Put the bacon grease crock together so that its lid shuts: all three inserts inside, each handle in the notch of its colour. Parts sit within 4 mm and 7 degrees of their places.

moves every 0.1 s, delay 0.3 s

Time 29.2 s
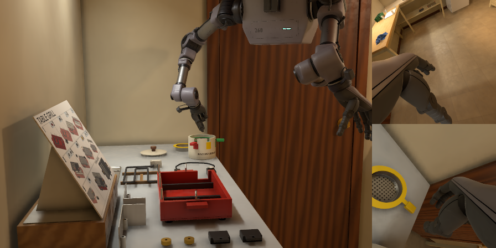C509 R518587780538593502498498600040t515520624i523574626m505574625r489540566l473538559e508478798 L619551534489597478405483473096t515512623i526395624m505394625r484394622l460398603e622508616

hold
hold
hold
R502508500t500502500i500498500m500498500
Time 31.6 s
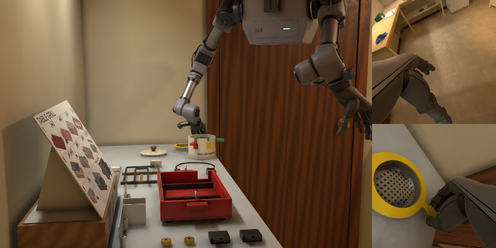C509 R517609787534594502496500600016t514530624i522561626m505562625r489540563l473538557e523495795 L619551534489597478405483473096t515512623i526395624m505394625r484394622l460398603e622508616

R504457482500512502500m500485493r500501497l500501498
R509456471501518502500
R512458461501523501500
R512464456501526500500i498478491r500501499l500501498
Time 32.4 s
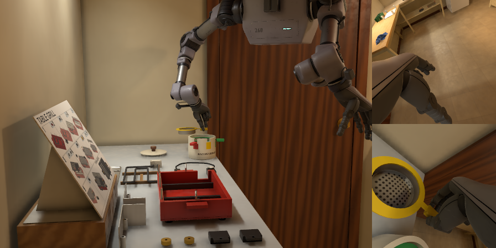C509 R520585773530595494524499597016t514531624i522561626m505562625r488541557l473539553e504475797 L619551534489597478405483473096t515512623i526395624m505394625r484394622l460398603e622508616

R508494443499530500500
R507497446499529500500
R506501451499526499500
R505505460499521499500t507536483r500501500l500501500
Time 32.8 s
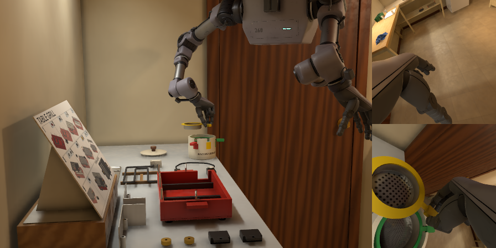C509 R524576749524595481564499577016t514530624i522561626m505562625r488542556l472539551e502478794 L619551534489597478405483473096t515512623i526395624m505394625r484394622l460398603e622508616

R504510475500513500500
R502512487500506501500
R501508496
R500503499499501500500
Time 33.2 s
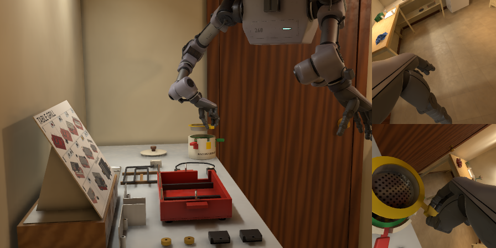C509 R527576729516595474587499549016t514531624i522561626m505561625r488542556l472540551e510490792 L619551534489597478405483473096t515512623i526395624m505394625r484394622l460398603e622508616

hold
R499500500500500500500
Rt505536484i498477490
R500500500
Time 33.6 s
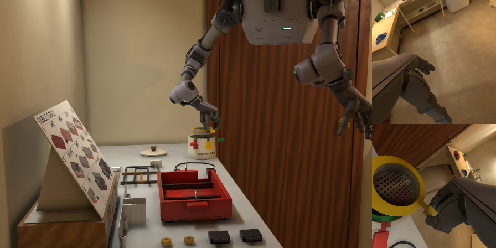C509 R528579725514595473590499544016t515531624i522561626m505561625r488543556l472540551e514495791 L619551534489597478405483473096t515512623i526395624m505394625r484394622l460398603e622508616

R500501500
R500504499503498500500
R499507498505497500500
R500509498
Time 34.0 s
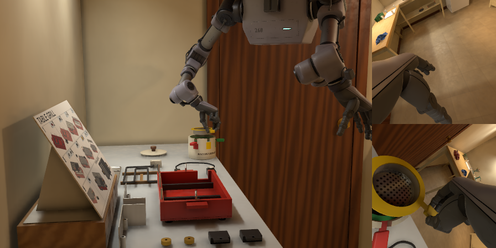C509 R527579725514595472590499544016t515531624i522561626m505561625r488543556l472540551e514495791 L619551534489597478405483473096t515512623i526395624m505394625r484394622l460398603e622508616

R500509499502499500500
R500510500
R500512500
R500515500
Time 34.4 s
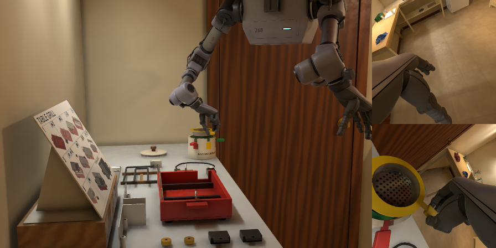C509 R527581725515596477589498546016t515531624i522561626m505561625r488543556l472540551e516500788 L619551534489597478405483473096t515512623i526395624m505394625r484394622l460398603e622508616

R500517500m500486494
R500515500500500501500
R500511501
R500507500
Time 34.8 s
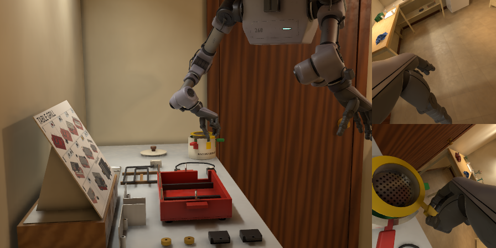C509 R527587725515596478588497547016t515531624i522561626m505561625r488543556l472540551e520504786 L619551534489597478405483473096t515512623i526395624m505394625r484394622l460398603e622508616

R499504499
R500502500
R500501500
Rt506535484i498476489
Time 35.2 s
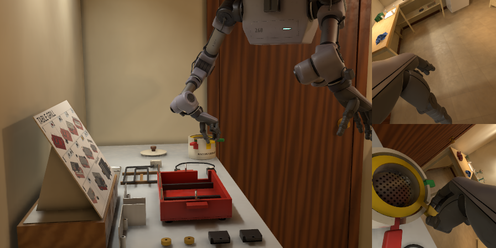C509 R527592725514596477588498547016t515531624i522561626m505562625r488543556l472540551e522507784 L619551534489597478405483473096t515512623i526395624m505394625r484394622l460398603e622508616

hold
Rt505527490i498482493m500489496
Rt501510498i499494499m500496499
Rt499500500i500501500m500501500
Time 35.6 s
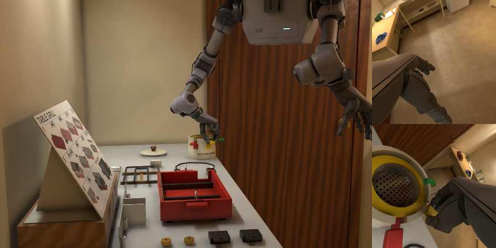C509 R527593725514596477588498547016t515531624i522561626m505562625r488543556l472540551e523507784 L619551534489597478405483473096t515512623i526395624m505394625r484394622l460398603e622508616

hold
Rt500500499i500501499m500501499
Ri500501500m500501500
Rt500498500i500503500m500503500
